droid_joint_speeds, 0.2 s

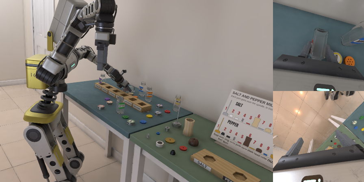R joints 151 -9 107 76 31 102 117, 331 -440 441, 0 0 -100, 0 100 0, 110. L joints 63 88 -90 108 -152 53 91, 433 538 27, 53 46 -71, 65 -76 0, 46. Torso joints 424. Base. Camera 441 -1345 644, 3 95 -32, 100 0 10

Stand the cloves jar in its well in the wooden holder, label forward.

[0.00, 0.01, 0.00, 0.00, 0.00, 0.00, 0.00, 0.00, 0.15, 0.06, 0.18, 0.09, 0.43, 0.31, -0.74, 0.67, 0.000, 0.000, 0.000, 0.00]
